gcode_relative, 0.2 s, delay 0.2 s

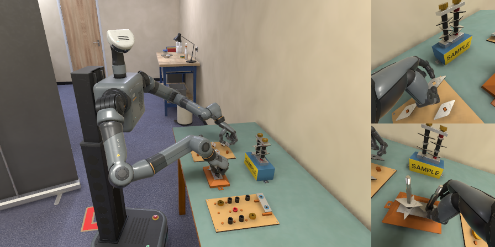R 548 -154 64, -9 31 -94, 100 3 -9, 7, tips 17 30 123, 25 62 125, 6 45 66, -13 42 58. L 614 106 74, -8 -34 -94, -100 2 7, 11, tips 17 -27 108, 25 -64 109, 6 -45 65, -13 -42 57. Base. Camera 478 -1142 754, -8 91 -40, 100 9 0

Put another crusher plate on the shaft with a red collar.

T1 G91 G1 X0.7 Y0.6 Z33.0 A0.0 B0.0 C0.0 S11.5
T1 M100 (index) 0.1 1.6 0.1
T1 M100 (middle) 0.0 0.0 1.6
T2 G91 G1 X-4.6 Y-21.6 Z18.5 A0.1 B-0.1 C-7.8 S0.0
T2 M100 (thumb) 0.3 -1.5 -0.5
T2 M100 (index) -1.0 2.8 -1.4
T2 M100 (middle) 0.0 0.1 -1.0
T2 M100 (ring) -0.1 -1.0 -0.9
